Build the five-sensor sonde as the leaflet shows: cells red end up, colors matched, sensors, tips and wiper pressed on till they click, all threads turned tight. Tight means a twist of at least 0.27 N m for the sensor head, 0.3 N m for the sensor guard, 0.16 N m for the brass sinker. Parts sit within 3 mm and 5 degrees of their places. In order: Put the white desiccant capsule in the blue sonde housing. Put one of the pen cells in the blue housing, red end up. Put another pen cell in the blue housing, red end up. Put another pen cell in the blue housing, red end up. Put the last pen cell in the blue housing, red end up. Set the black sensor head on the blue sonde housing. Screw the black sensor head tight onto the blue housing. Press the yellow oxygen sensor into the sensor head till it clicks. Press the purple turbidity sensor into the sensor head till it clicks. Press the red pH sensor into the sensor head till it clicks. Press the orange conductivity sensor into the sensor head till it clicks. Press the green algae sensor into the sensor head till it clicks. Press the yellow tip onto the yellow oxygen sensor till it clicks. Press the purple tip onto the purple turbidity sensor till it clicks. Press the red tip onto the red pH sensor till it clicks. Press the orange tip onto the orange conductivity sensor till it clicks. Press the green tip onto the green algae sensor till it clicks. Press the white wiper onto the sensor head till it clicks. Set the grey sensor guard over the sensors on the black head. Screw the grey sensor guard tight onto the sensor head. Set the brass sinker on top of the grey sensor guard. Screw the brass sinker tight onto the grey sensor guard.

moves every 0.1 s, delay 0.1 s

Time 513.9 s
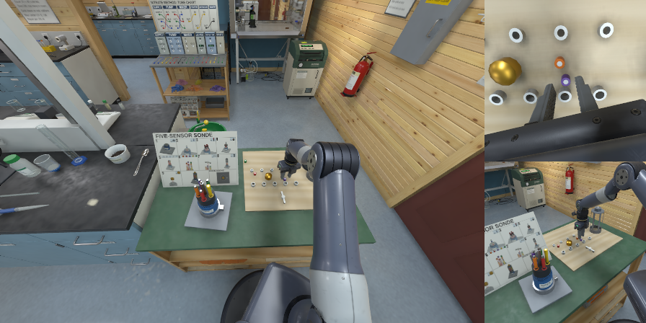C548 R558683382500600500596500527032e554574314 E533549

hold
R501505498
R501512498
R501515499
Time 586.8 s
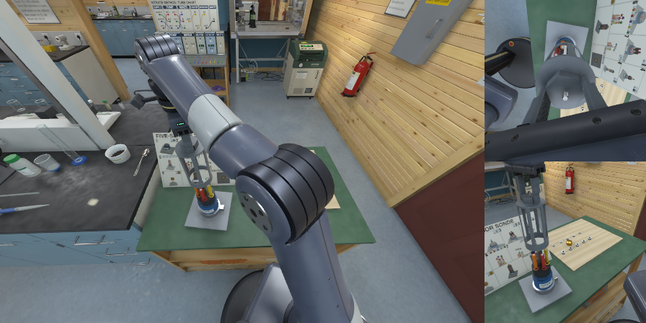C548 R458583339500600500465500594046e512544277 E533549

R501516498
R501521499
R502524499
R502524498
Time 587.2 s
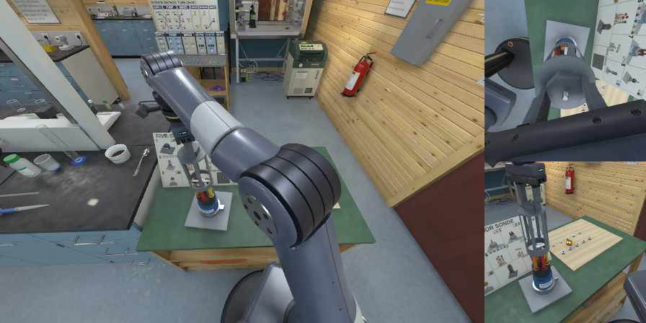C548 R458591338500600500465500594046e513542275 E533549

R501524499
R501524499
R501524499
R501521499
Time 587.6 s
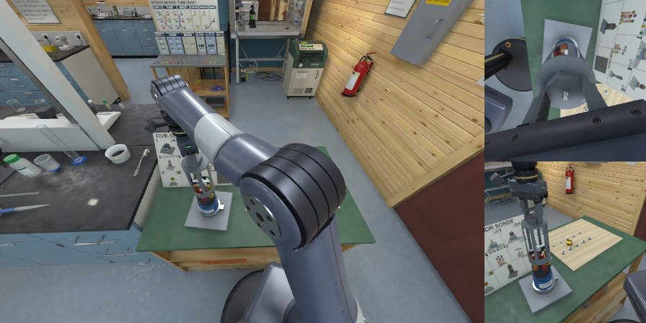C548 R458602338500600500465500594046e514542275 E533549

R501512499
hold
hold
hold
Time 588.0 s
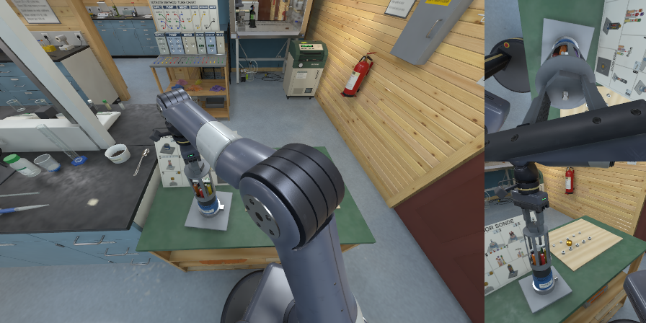C548 R458608338500600500465500594046e514542275 E533549

hold
R501500499
R501503499
R501504499
R501504499
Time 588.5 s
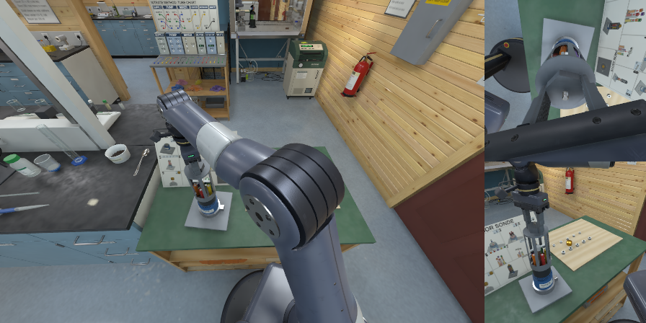C548 R458609338500600500465500594046e514542275 E533549

R501504499
R501505500
R501505500
R501504499
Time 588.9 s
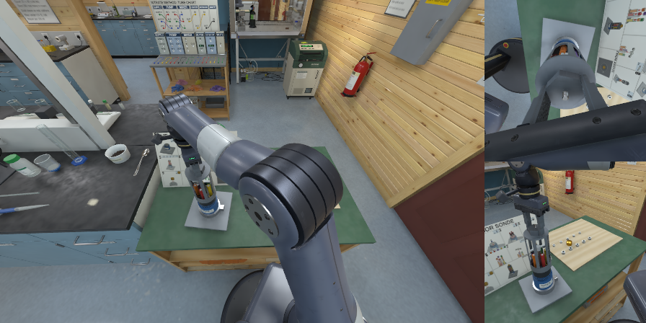C548 R458612338500600500465500594046e513542275 E533549

R501504499
R501504499
R501504499
R501504499
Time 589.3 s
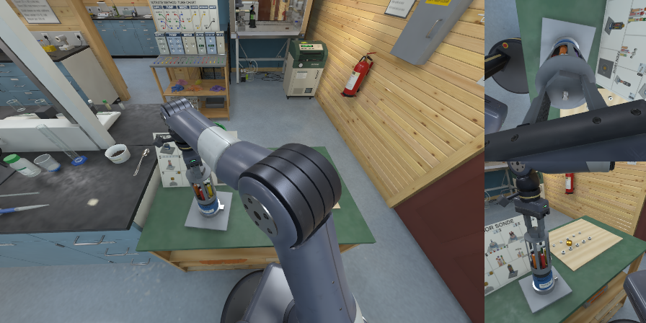C548 R458614338500600500465500594046e513542275 E533549

R501504499
R500504499
R500504499
R501505499
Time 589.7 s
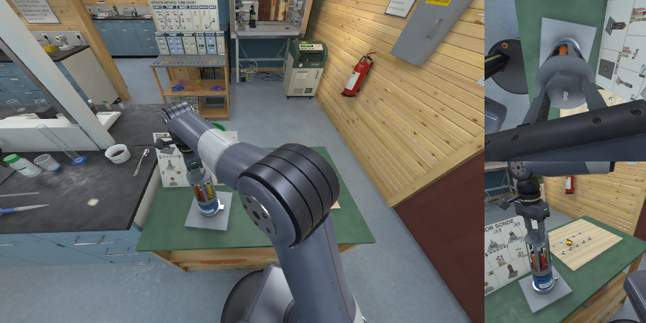C548 R458617338500600500465500594046e513543275 E533549

R502505499
R501504499
R501504500
R501504500
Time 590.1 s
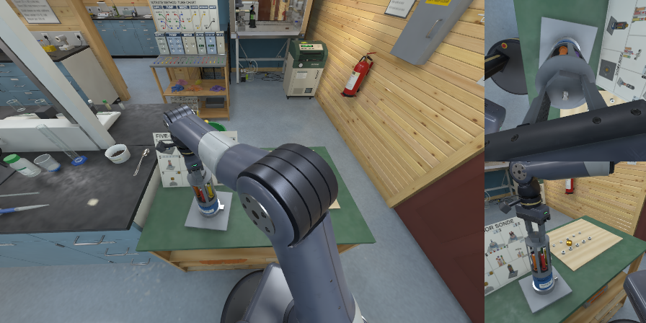C548 R458619338500600500465500594046e513543276 E533549

R501504499
R501504499
R501505499
R501505499
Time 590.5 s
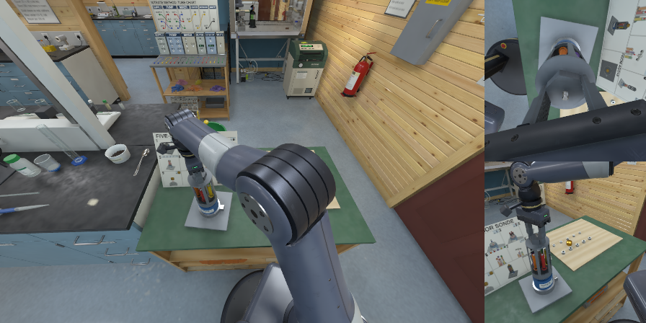C548 R458622338500600500465500594046e512543276 E533549

R501504499
R501499499
hold
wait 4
R501499498500522500500
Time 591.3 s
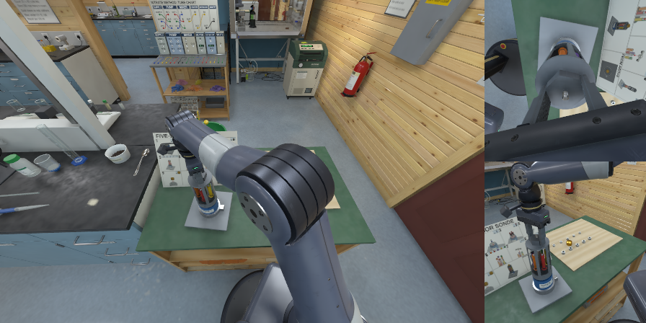C548 R458622338500600500465500594046e512544276 E533549

R501499498500544500500
R501499498500552500500
R501499498500553500500
R501499498500552500500
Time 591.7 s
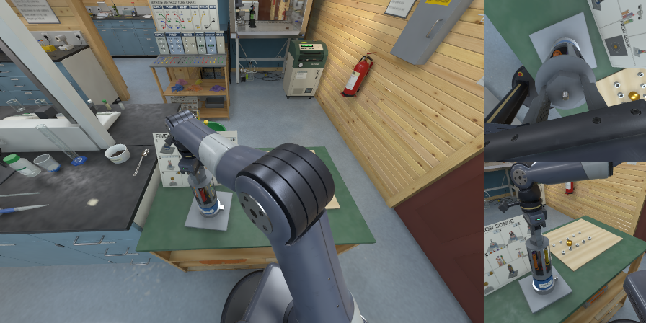C548 R458622338500600500526500597046e512544276 E533549

R501499498500552500500
R501499498500552500500
R501499498501552500500
R501499498501553500500
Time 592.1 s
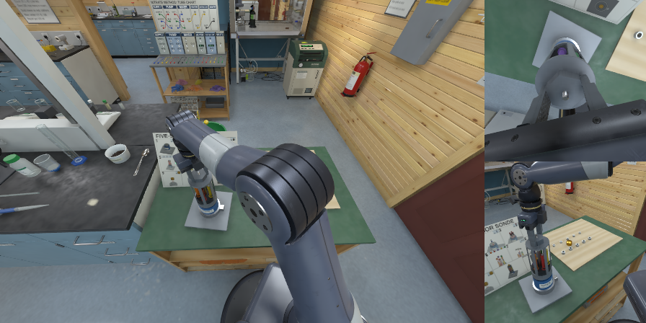C548 R458623338500600500587501550046e512544276 E533549

R501499498501552500500
R501499498501553500500
R501499497500553500500
R501499497500553499500
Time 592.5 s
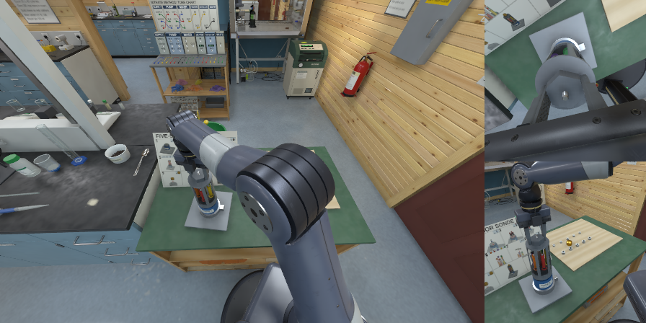C548 R458623339499600500596500473046e512544276 E533549

R500499498500552499500
R500499498500552499500
R500499498500553499500
R500499498500553499500
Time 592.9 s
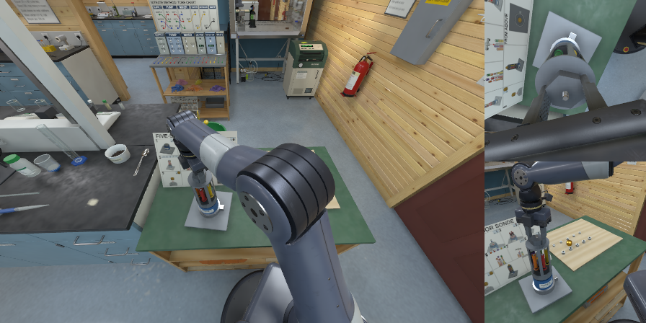C548 R458623339499600500548500413046e512544276 E533549

R500499498500553499500
R500499498500551499500
R500499498500548499500
R500499498500531499500
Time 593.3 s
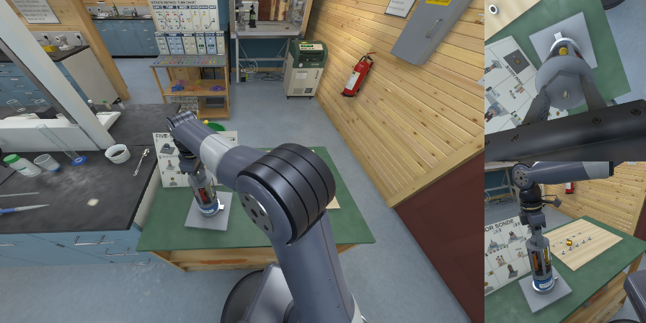C548 R458623338499600500473500404046e512544276 E533549

hold
R500499498500502499500
hold
hold
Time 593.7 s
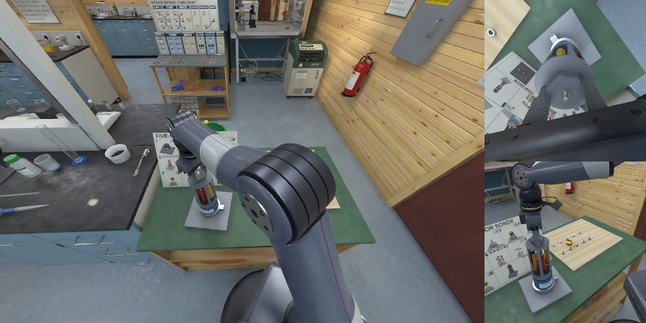C548 R458623338499600500456500410046e512543276 E533549

R501499499500500500500
hold
hold
hold
R500499499500500500514
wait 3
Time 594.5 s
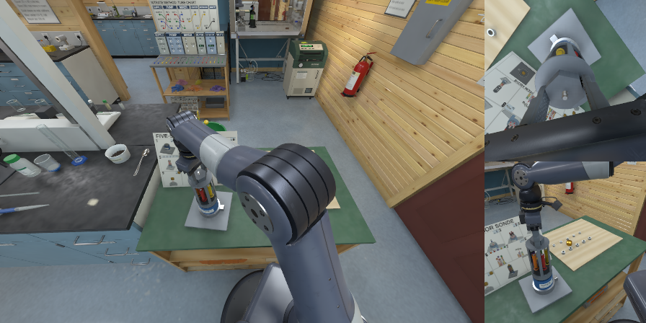C548 R458623338499600500456500410055e512543276 E533549

R501500499500499500500
R501500499500482500500
R501499499500461500500
R501499499500450500500
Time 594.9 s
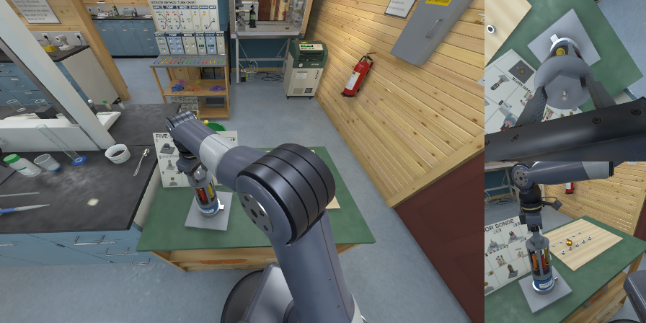C548 R458623338499600500466500406060e512544276 E533549

R501499499500448500500
R501499499500448500500
R501499500500446500500
R501499500500447500500
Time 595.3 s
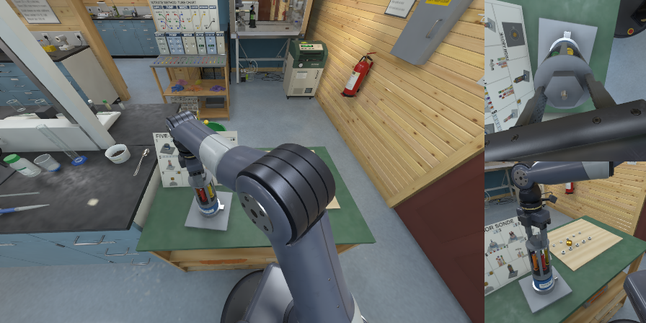C548 R458623338500600500542500409060e512543276 E533549

R501500499500448500500
R501500499500448500500
R500499499500447500500
R500499499500447500500
